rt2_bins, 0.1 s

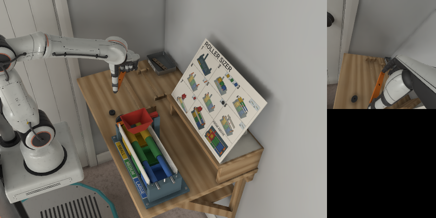R 451 206 191, -4 6 -100, 56 83 3, 82, tips 22 -6 178, 21 131 179, 9 64 89, -14 61 79, -31 59 72. Base. Camera 135 -995 1232, 28 65 -71, 92 -39 2

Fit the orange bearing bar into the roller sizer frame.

0 131 110 132 128 128 118 130 128 128 128 128 128 128 128 128 128 128 128 128 128 128 128 128 128 128
